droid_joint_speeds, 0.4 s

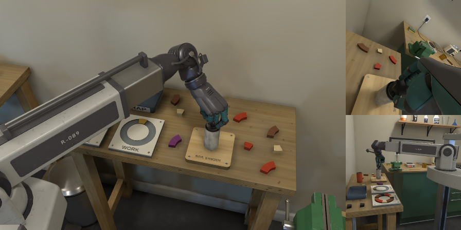R joints 49 92 102 -36 -85 82, 377 -533 150, 1 0 -100, -63 -78 -1, 37, tips 14 20 122, 24 71 123, 6 72 123, -9 31 79, -18 32 70. Torso joints 715. Base. Camera -318 -426 883, 70 2 -71, 0 -100 -2

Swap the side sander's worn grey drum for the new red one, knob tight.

[0.10, 0.00, -0.108, 0.21, 0.69, -1.00, 0.84, 0.007, 0.069, -0.028, -0.005, -0.034, -0.010, 0.000, -0.034, -0.014, 0.000, -0.002, -0.009, 0.004, -0.003, -0.011, 0.000, 0.000, 0.000, 0.000]
